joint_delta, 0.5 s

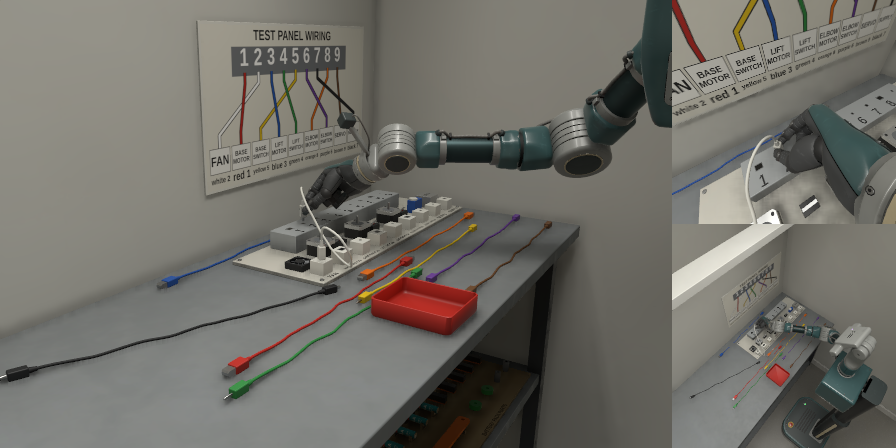R joints 36 31 -45 79 7 -45 106, 713 -156 77, 50 50 -71, 71 -71 0, 0, tips 15 36 124, 17 57 126, 7 45 63, -11 43 56, -22 42 51. Torso joints 779. Base. Camera 13 854 399, 51 -81 -28, -85 -53 1

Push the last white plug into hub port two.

R501500500500500498499499t503512496i501487495m500500500r500500500l500501499 B500500500
